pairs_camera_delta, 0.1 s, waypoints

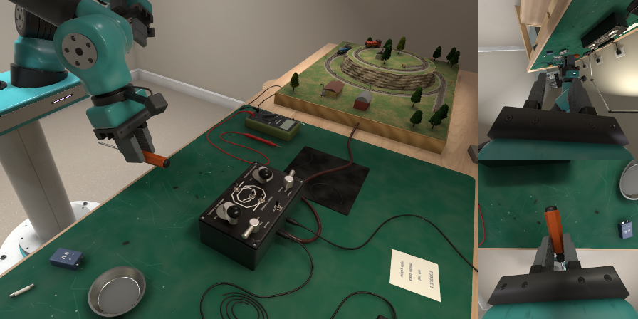R -181 -14 579, 23 84 48, -39 54 -75, 19. L -251 -272 741, 11 96 -25, 92 -19 -35, 40. Camera 465, 4 -80 -60

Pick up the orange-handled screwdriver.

R: position x=-2 y=-14 z=+11 rotation rx=+0.1 ry=-2.0 rz=-1.5 grip=-19 | L: position x=+12 y=+11 z=-5 rotation rx=-3.0 ry=-8.8 rz=+4.1
